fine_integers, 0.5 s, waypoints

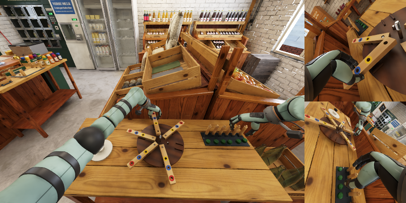R 449 -378 1012, 0 0 -100, 64 77 0, 42, tips 13 12 105, 17 67 106, 4 67 105. L 614 -8 913, 2 0 -100, -19 98 0, 18, tips 14 -23 104, 19 -54 105, 4 -54 105. Base. Head 1 32. Camera 135 -1 1412, 79 1 -61, 1 -100 0
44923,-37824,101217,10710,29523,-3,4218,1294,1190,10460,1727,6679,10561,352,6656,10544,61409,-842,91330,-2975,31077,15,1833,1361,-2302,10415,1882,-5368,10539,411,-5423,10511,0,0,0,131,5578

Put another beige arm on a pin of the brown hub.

44921,-37815,101223,10711,29523,-4,4249,1312,1198,10462,1724,6687,10559,356,6598,10538,61444,-883,91022,-3502,31278,89,336,1619,-4609,9608,1733,-3828,9994,415,-4553,10184,-3,-8,1,134,5577
